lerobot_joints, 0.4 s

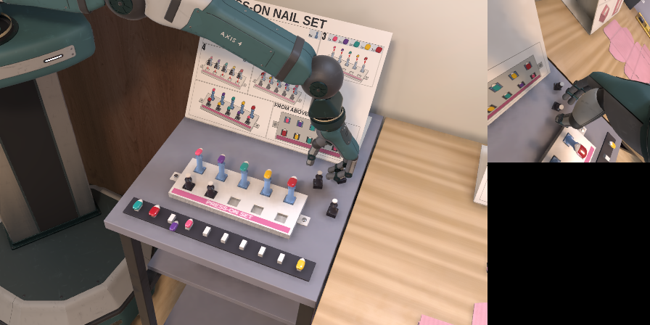R joints -45 78 37 51 4, 549 511 49, -29 -23 -93, 70 61 -37, 33, tips 15 23 125, 24 71 126, 6 70 125. Torso joints 650. Base. Camera 1100 -26 828, -59 37 -72, 51 86 2
{"j1.pos": -44.8, "j2.pos": 77.6, "j3.pos": 36.7, "j4.pos": 50.7, "j5.pos": 3.9, "grip.pos": 34, "thumb_x.pos": 15.0, "thumb_y.pos": 22.9, "thumb_z.pos": 124.8, "index_x.pos": 24.3, "index_y.pos": 70.7, "index_z.pos": 125.6, "middle_x.pos": 6.4, "middle_y.pos": 70.4, "middle_z.pos": 125.4, "t1.pos": 650.0, "forward.pos": 0.0, "left.pos": 0.0, "turn_left.pos": 0.0}

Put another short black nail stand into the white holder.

{"j1.pos": -44.9, "j2.pos": 81.9, "j3.pos": 32.5, "j4.pos": 50.6, "j5.pos": 4.0, "grip.pos": 14, "thumb_x.pos": 15.1, "thumb_y.pos": 34.2, "thumb_z.pos": 124.8, "index_x.pos": 23.6, "index_y.pos": 59.9, "index_z.pos": 125.6, "middle_x.pos": 6.4, "middle_y.pos": 61.4, "middle_z.pos": 125.4, "t1.pos": 650.0, "forward.pos": 0.0, "left.pos": 0.0, "turn_left.pos": 0.0}
